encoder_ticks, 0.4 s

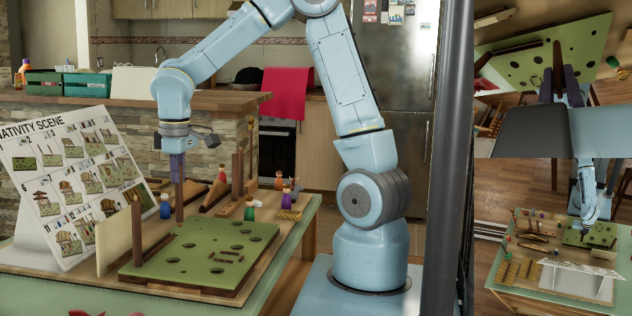R joints 30 17 42 117 -31 60 4, 460 38 160, 0 0 -100, 0 -100 0, 16. Torso joints 533. Base. Camera 4 1089 446, 29 -93 -21, -96 -30 0
2387,2238,2530,3378,1698,2735,2098,16,533,0,0,2048

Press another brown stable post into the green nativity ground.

2353,2252,2527,3378,1691,2722,2141,0,533,0,0,2048
